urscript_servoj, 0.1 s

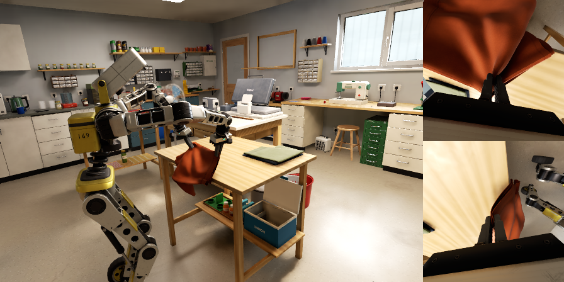R joints 100 22 -119 59 -48 69 98, 558 -123 118, -9 32 -94, -96 -29 -1, 7. L joints 112 28 -126 112 73 -55 -72, 474 100 113, 40 -4 -91, -28 94 -17, 7. Torso joints 398. Base. Camera 86 -1297 549, 34 90 -27, 93 -36 -5
servoj([1.7386, 0.3877, -2.0788, 1.0294, -0.8447, 1.2090, 1.7103]) # right
rq_move(240) # right
servoj([1.9557, 0.4870, -2.1930, 1.9496, 1.2763, -0.9552, -1.2520]) # left
rq_move(239) # left
set_torso([0.398])
set_base([0.000, 0.000, 0.0000])

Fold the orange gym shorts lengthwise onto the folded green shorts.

servoj([1.7085, 0.3495, -2.0729, 0.9549, -0.8457, 1.2011, 1.6968]) # right
rq_move(238) # right
servoj([1.9339, 0.5009, -2.1939, 1.8843, 1.3089, -0.9204, -1.3489]) # left
rq_move(242) # left
